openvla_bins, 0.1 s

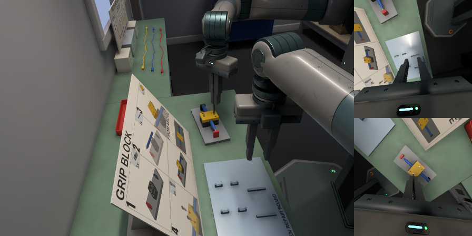R 135 -63 826, 9 77 64, -70 -41 59, 3. L 199 88 582, 9 77 64, 99 -2 -11, 30. Base. Camera 597, -9 -77 -64

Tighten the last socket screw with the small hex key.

128 129 129 128 128 128 1 128 128 128 128 128 128 60 128 128 128
